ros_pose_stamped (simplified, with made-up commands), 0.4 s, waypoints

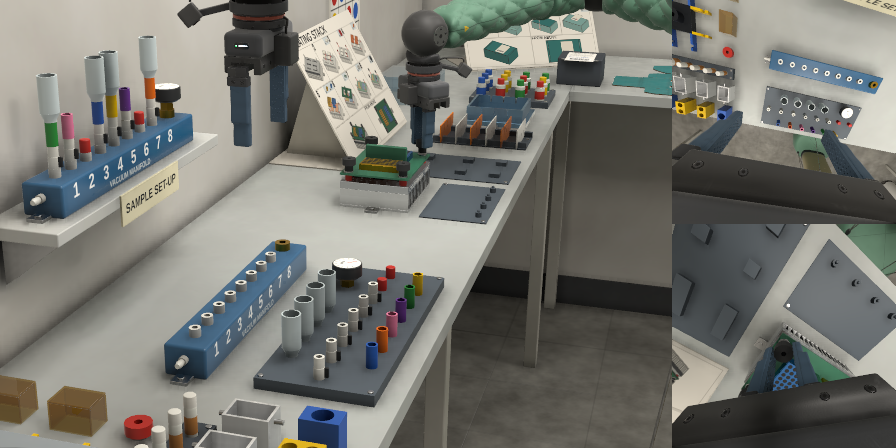R 683 -263 94, 0 0 -100, -75 66 0, 25. L 692 556 328, 0 0 -100, 0 -100 0, 110. Base. Camera 195 1803 678, 29 -90 -34, -95 -31 0
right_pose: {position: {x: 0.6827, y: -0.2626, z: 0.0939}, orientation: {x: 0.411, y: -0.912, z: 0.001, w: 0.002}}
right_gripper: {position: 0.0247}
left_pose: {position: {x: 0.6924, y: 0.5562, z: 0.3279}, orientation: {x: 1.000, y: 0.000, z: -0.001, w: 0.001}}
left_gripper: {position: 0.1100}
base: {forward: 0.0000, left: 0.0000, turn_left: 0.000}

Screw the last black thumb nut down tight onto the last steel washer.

right_pose: {position: {x: 0.6835, y: -0.2637, z: 0.0927}, orientation: {x: -0.004, y: -1.000, z: 0.001, w: 0.002}}
right_gripper: {position: 0.0153}
left_pose: {position: {x: 0.6926, y: 0.5561, z: 0.3288}, orientation: {x: 1.000, y: 0.000, z: 0.000, w: 0.000}}
